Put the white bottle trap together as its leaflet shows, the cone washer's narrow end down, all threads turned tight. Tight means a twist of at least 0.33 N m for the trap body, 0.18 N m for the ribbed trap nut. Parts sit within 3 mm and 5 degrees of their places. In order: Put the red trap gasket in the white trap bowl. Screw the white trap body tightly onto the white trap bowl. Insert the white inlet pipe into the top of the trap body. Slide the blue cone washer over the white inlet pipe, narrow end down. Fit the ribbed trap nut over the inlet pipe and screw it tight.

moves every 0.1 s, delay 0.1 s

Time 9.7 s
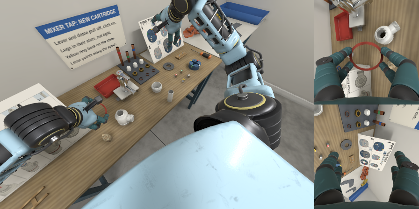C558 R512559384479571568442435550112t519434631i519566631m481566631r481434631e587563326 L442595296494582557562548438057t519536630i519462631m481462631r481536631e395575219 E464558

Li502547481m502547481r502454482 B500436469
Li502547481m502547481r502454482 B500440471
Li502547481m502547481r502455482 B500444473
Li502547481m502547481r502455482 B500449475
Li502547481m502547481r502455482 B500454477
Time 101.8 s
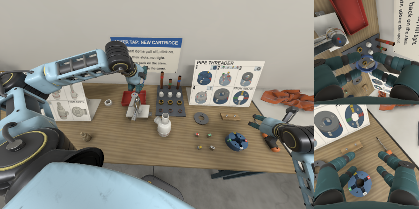C550 R623607305538571559584500446046t519469631i519531631m481531631r481469631e606603205 L483584353516583554529444578019t519518607i519482607m481482608r481518608e404554304 E525550

L546513437481517507500
L539519435480517510500
L533523436479517512500
L528526446480517514500
L525528459481515515500
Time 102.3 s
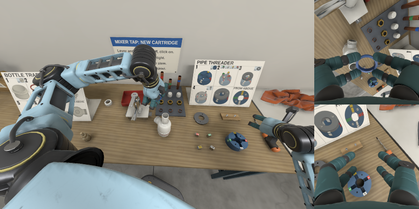C550 R623607305538571559584500446046t519469631i519531631m481531631r481469631e606603205 L505590325517596524555471578019t519518607i519482607m481482608r481518608e423557317 E525550

L519529475484513514500
L513528487488510511500
L506520494493507507500
hold
hold
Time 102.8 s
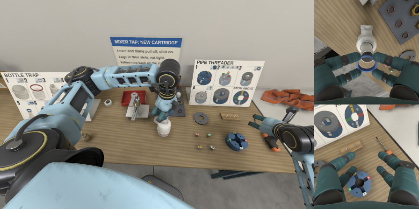C550 R623607305538571559584500446046t519469631i519531631m481531631r481469631e605603205 L513602314500600501571499570019t519518607i519482607m481482608r481518608e438562322 E525550

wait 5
L499500500
hold
hold
L499499500
hold
